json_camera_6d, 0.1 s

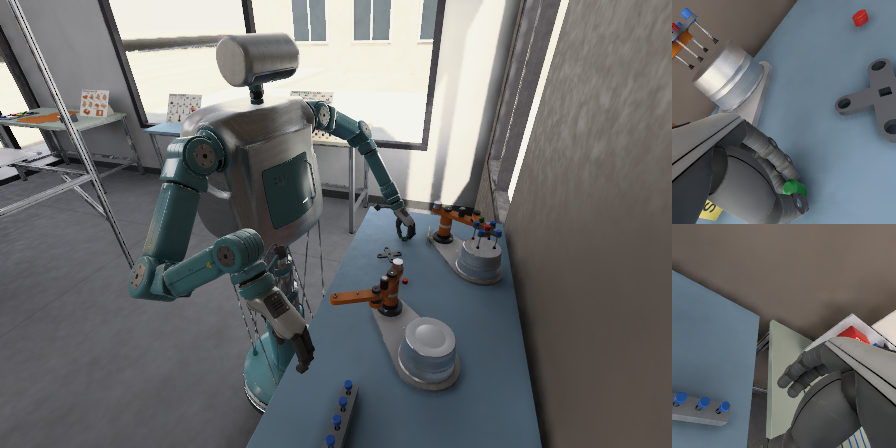R -85 245 632, 3 85 52, 70 36 -62, 59, tips 15 10 124, 21 84 125, 4 84 126. L 307 60 1470, 3 85 53, -73 -35 59, 13, tips 15 -30 124, 21 -59 126, 4 -57 125. Base. Camera 852, -3 -85 -53
{"right": {"position": [-0.085, 0.245, 0.632], "rotation": [0.717, -0.383, 0.582, 0.696, 0.360, -0.622], "gripper": 0.059, "thumb": [0.015, 0.010, 0.124], "index": [0.021, 0.084, 0.125], "middle": [0.004, 0.084, 0.126]}, "left": {"position": [0.307, 0.060, 1.470], "rotation": [-0.687, 0.400, -0.606, -0.726, -0.346, 0.594], "gripper": 0.013, "thumb": [0.015, -0.030, 0.124], "index": [0.021, -0.059, 0.126], "middle": [0.004, -0.057, 0.125]}, "base": [0.000, 0.000, 0.000]}

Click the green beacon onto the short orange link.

{"right": {"position": [-0.085, 0.245, 0.632], "rotation": [0.717, -0.383, 0.582, 0.696, 0.360, -0.622], "gripper": 0.059, "thumb": [0.015, 0.009, 0.124], "index": [0.021, 0.083, 0.125], "middle": [0.004, 0.084, 0.126]}, "left": {"position": [0.299, 0.052, 1.457], "rotation": [-0.697, 0.395, -0.599, -0.717, -0.351, 0.602], "gripper": 0.000, "thumb": [0.016, -0.040, 0.122], "index": [0.020, -0.051, 0.124], "middle": [0.004, -0.055, 0.125]}, "base": [0.000, 0.000, 0.000]}
